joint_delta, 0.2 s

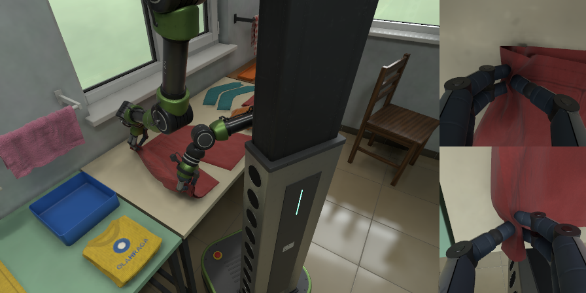R joints -83 3 78 18 -46 131, 147 247 237, 22 7 -97, 48 -88 5, 0, tips 0 -5 141, 12 10 145, -12 10 145. L joints 20 8 68 34 -62 81, 536 351 205, 15 23 -96, 48 -87 -14, 0, tips 0 6 141, 12 -10 145, -12 -10 145. Torso joints 789. Base. Camera -538 422 979, 71 -33 -62, -44 -90 -3

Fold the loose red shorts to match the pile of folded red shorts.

R519464578515466487500t500516492i500484493m500483492 L480495533472488539500t500484491i500518492m500516493 B500500500
